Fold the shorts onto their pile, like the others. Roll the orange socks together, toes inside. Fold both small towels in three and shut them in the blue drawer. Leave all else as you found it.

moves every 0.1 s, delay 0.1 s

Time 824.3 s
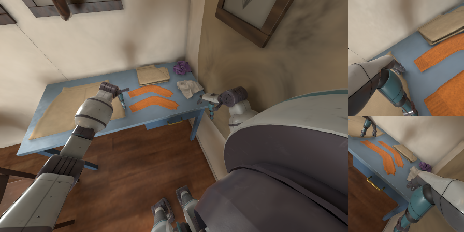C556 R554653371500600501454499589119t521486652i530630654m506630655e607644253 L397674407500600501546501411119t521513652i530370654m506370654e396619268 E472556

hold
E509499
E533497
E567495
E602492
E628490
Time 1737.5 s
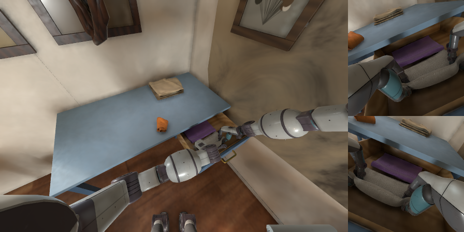C550 R597707366488597479451513586010t519544654i530568656m506579653e646556303 L555707342524597499549487414008t521460654i530432654m506431653e449650274 E500550

R498498503498499498500t502500499i500505499m500493501 L498499503498500499500t500497499i500495500m500496501
R499499501497499498500t502496499i500506498m500499500e493495509 L498499503498500499500t500501500i500493500m499494501
R498498504m500499500 L498498503498500498500t501500500i500496500
R498499503497500499500t501494500i500506499m500505500e496498505 L498499503497500498500t500504500i500493500m500493500
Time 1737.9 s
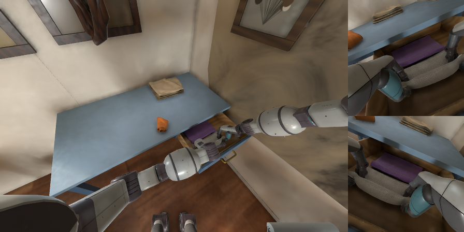C550 R596706367490597476451516585013t521541653i530575654m506574654e643554307 L554706344525597497549484414015t521460653i530424655m506425655e448649274 E500550

R497499502497500499500t500497500i500502500m500503500e495498506 L499499502497500498500t500501500i500499500m500499500
R498499502497500498500t500496500i500504501m500506500e495498506 L499499503497500499500t500504500i500498500m500498500
R499498503497500498500i500501501m500503500e495498505 L498498503497500498500t500502500
R498499503496500498500t500495500i500505500m500506500e495498506 L498499502497500498500t500505500i500496500m500495500
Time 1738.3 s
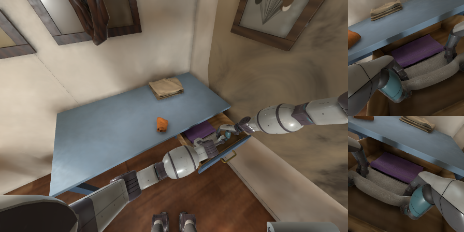C550 R595706368491596473451519585022t522537653i530579654m506578654e641553308 L554706344527596494549480415021t521462653i530421655m506421655e447649275 E500550

R498499503496500498500t500498500i500501500m500502500e495498506 L498498503497500498500t500501500i499500500m500499500
R498499503496500498500t500496500i500504500m500505500e494498507 L499498503496500498500t500503500i500497500m500496500
R499497504497500498500t500494500i500506500m500506500e494497506 L498497504496500498500t500505500i500495500m500494500
R499498502498500498500t500492500i500509500m500508500e496498504 Lt500509500i500491500m500491500
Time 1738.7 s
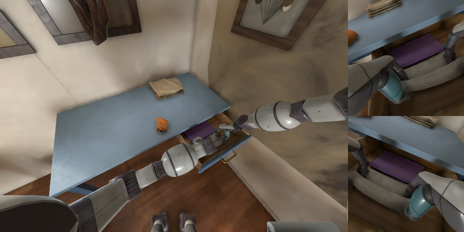C550 R595705369494594468452526584031t521532653i530583655m506584654e639553311 L553705345530595488548474416028t521466653i530418655m505418655e447649275 E500550

Rm500506500 Lt500508500i500492500m500492500
Rt500496500
Ri500501500 Lm500498500
hold
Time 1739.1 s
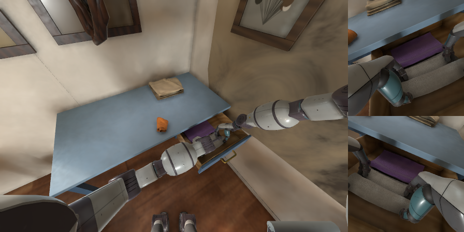C550 R595705369496594466452528583045t521525653i530591655m506591654e638553312 L553705346531594487548473417045t521475653i530409655m505409655e446649276 E500550

hold
hold
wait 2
R500495500501500501500 L500495500
R500490500502500501500 L500490500502500500500
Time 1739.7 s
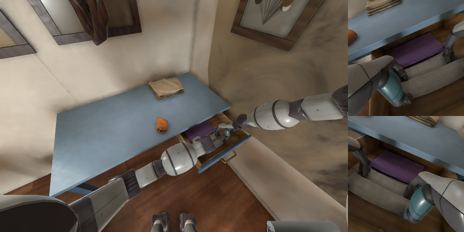C550 R595705369496594466452528583046t521525653i530591655m506591654e638552312 L553705346531594487548473417046t521475653i530409655m505409655e446649276 E500550

R500486501503500501500 L500486501503500501500e498497505
R500487500502500501500 L500488499503500502500
R500488499502500502500 L500487500502500502500
R500488500502500502500 L500488500502500501500
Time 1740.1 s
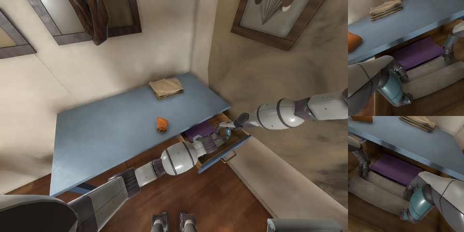C550 R595700370494595470452524584046t521525653i530591655m506591654e641549310 L553700346530595491548477416046t521475653i530409655m505409655e446648277 E500550

R500487500502500502500 L500487501502500501500
R499486501503500502500 L500487501503500502500
R500487500 L500486501503500502500
R500488500502500501500 L500488500502500502500
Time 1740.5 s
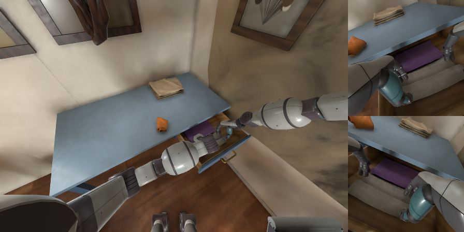C550 R594694370492596473451519585046t521525653i530591655m506591654e644547306 L553695346528596494549480415046t521475653i530409655m505409655e446648278 E500550

R500493500501500501500 L500493500501500501500
R500497500
R500500500 L500500500
hold
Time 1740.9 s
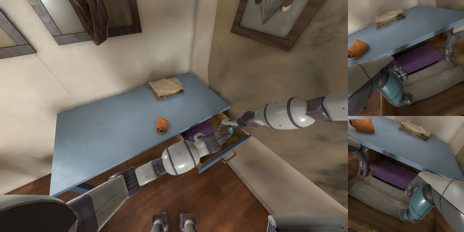C550 R594692370491596474451518585046t521525653i530591655m506591654e646545304 L553692346527596495549482415046t521475653i530409655m505409655e446648279 E500550

hold
R498501504501501500500t500503500i500497500m500497500 L497501504t500496500i500504500m500504500
R496501508t500505500i500495500m500495500 L495501509501501500500i500502500m500501500
R495502510 L494502511t501491498i500505499m500503499e495497507
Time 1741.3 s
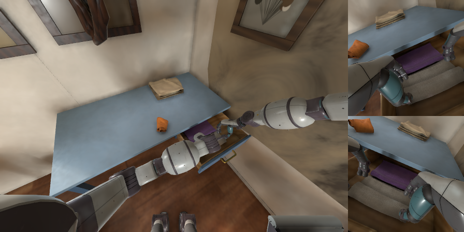C550 R594692371490596475451517586043t521526653i530590655m506590654e646545304 L552692347527596495549482415043t521474653i530411655m505410655e446648279 E500550

R495502511t500505500i500495500m500495500 L495502511t500498500i500502500m500502500e496497507
R496503510500500501500t500507500i500495500m500495500 L496503509t500496500i500505500m500506500e497498505
R497503509501500501500t500504500i500494500m500494500 L496503509t500497501i500507501m500509501
R498504507t500506500i500495500 L496503507501500501500t500493500i500510500m500511500
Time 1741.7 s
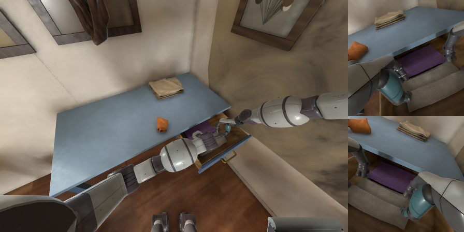C550 R592693375490596475451517586030t522533653i530584655m506583654e644547306 L550693351527596496548483414033t521468653i530415655m505414655e445646280 E500550

R498503507i500495500m500495500 L496503507t500495500i500505500m500505500
R497504506i500495500m500495500 L497503506t500496500i500505500m500505500
R497504505t500503500i500495500m500495500 L497504506t500496500i500505500m500505500
R498505504501500500500t500503500i500495500m500495500 L498504504t500496500i500506500
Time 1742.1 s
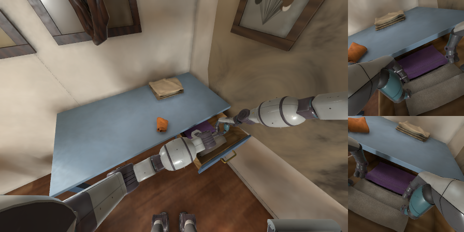C550 R591694378490596476451516586019t522537653i530577655m506577654e643549307 L549694354526597496548484414019t522463653i530423655m505423655e444646282 E500550

R499505503t500504500i500495500m500495500 L498505503t500495500i500505500m500504500
R499507501t500504500 L499507501501499500500t500495500
R499509501501500501500t500504500i500497500m500497500 L499510501t500498499i500503499m500502499
R500513501t500504500 L500513500501500501500t500493498i500506498m500504498
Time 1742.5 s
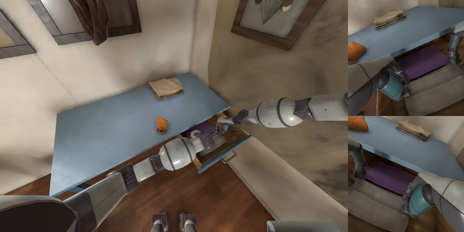C550 R590697379489597477451515586010t522542653i530572655m506572654e642552308 L548697355526597497549484414008t522457653i530429655m505428655e444646282 E500550

R501517500t500501500i500498500 L500516501t499498500i500501500m500501500
R500520500501500500500t500506498i500495498m500497499 L500519500t500496500i500502500m500501500e500500498
R499520500t499501500i500499500m499500500 L500520500501500500500t501493498i500504499m501502500e499500498
R500513500t500503499i500498499m500499499 L500513500t500501500i500498500m500499500
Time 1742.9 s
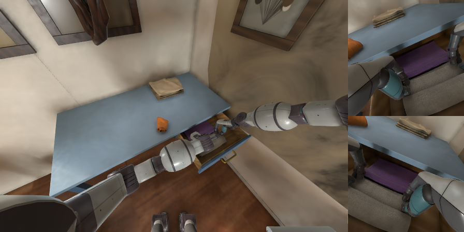C550 R591704379489597477451515586002t522546652i530568654m506569654e642558307 L548704355525597498549485414002t522453653i530432654m505430654e444647281 E500550

Rt500506498i500497499m500499499 Lm500499500
R500500500501500501500t500499501i500502501m500501501
Ri500503501 Lt500502501
R500501499500500500500
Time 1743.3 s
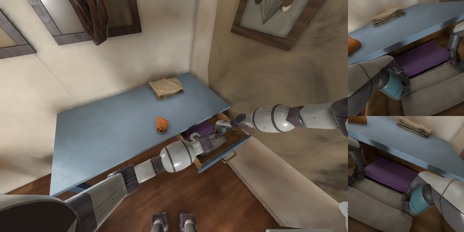C550 R590706380488597478451513586000t522548652i530568654m506570654e641562307 L548706356525597499549486414004t521454653i530429654m506429654e444647281 E500550

hold
hold
R500503499 L500502500
R500504498 L501503500
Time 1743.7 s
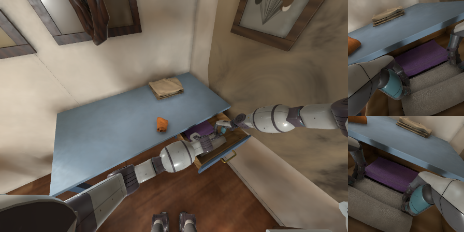C550 R590706379488597478451514586005t521545653i530570655m505570655e641562306 L548706355525597498549486414005t521455653i530429654m506429654e444647280 E500550

R500505498 L501504500
R500504499 L501504500
R500503500
R499502500m500500499 L501502500
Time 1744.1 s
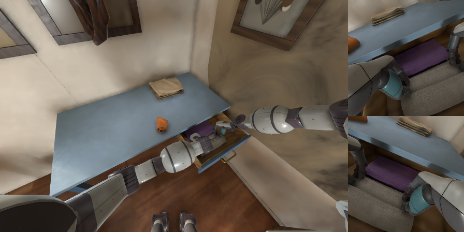C550 R590708379488597478451514586005t521545653i530570655m505570655e641564306 L548708356525597498549486414005t521455653i530429654m506429654e445647280 E500550

L501502500
hold
Rm501501501 Lm500500501
R500501500 L500501500
hold
Rm500501501
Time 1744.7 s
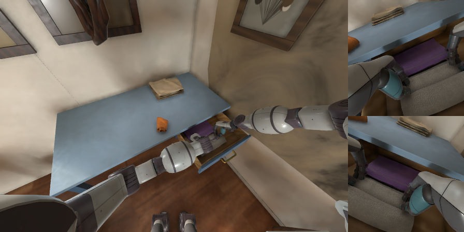C550 R590708379489597478451514586005t521545653i530570654m506570654e641564306 L548708356525597498549486414005t521455653i530429654m506430655e445647280 E500550

hold
Rm499502501 Lm500499500
hold
R500501499t500497500i500503500m499505501 L501501499t500503500i500497500m500496500
R501501498m500506501 L502501498m500495500
R502501497i500504500m500506501 L502501497t500504500i500497500m500494501
R503501497t500496500i500506500m500509501 L502501497t500504500i500496500m500493501
R502501496t500498500i500504500m500507501 L502501497m500494501
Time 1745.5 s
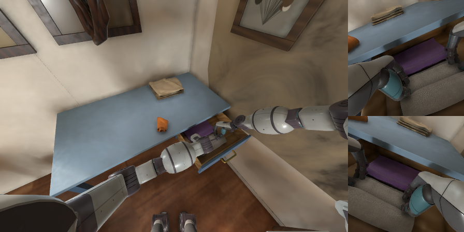C550 R591708378489597478451514586010t521543653i530573654m506573654e641564306 L549708355525597498549486414011t521457653i530426654m506426654e445647280 E500550

R502501496t500495500i500507500m500509501 L502500497t500505500i500494500m500491501
R502500497t500497500i500503500m500506501 L502500497t500503500i500496500m500494501
R503501497t500494500i500506500m500508501 L502501497t500506500i500494500m500491501
R502501497t500497500i500503500m500506501 L502501497t500503500i500498500m500494501
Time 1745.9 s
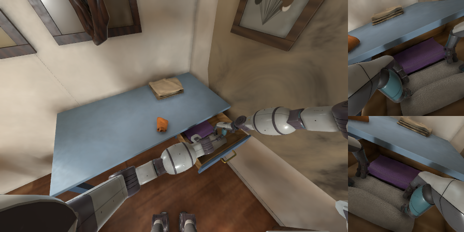C550 R591708377489597478451513586021t521538653i530580654m506580654e642563305 L550708353525597498549486414022t521462653i530421654m506420654e446647279 E500550

R502501497t500495500i500507500m500509501 L502500497t500506500i500496500m500492501
R503500497i500504500m500506501 L502500497t500503500m500494501
R503501496t500494500i500507500m500509501 L502501497t500506500i500494500m500492500
R502501496t500496500i500504501m500506502 L502501497t500503500i500497500m500495500
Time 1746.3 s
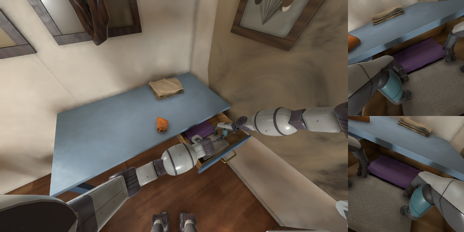C550 R592708376489597478451513586032t521534653i530586654m506586654e643563304 L550708352525597499549486414032t521467653i530416654m506413654e446648278 E500550

R502501496t500494500i499506500m500508501 L502501497t500506500i500495500m500492500
R502501497i499503500m500506501 L502501497t500503500i500498500m500495501
R503501497t501494500i500506500m500509501 L502501497t500506500i500495500m500493501
R502501497t501497500i500503500m500505501 L502501497t501504500m500496501
